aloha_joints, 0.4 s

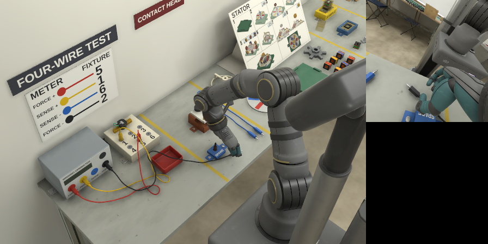R joints 35 32 25 109 -21 76 -157, 341 -122 35, 5 -26 -96, -95 28 -12, 13, tips 14 21 90, 15 57 91, 5 37 63. Torso joints 503. Base. Camera -186 640 1130, 49 -49 -72, -71 -70 -1
[0.616, 0.553, 0.441, 1.907, -0.371, 1.324, -2.734, 0.16, 0.014, 0.021, 0.090, 0.015, 0.057, 0.091, 0.005, 0.037, 0.063, 0.503, 0.000, 0.000, 0.000]

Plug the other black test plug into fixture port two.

[0.627, 0.561, 0.430, 1.914, -0.383, 1.305, -2.743, 0.16, 0.015, 0.021, 0.091, 0.015, 0.057, 0.091, 0.005, 0.037, 0.062, 0.503, 0.000, 0.000, 0.000]
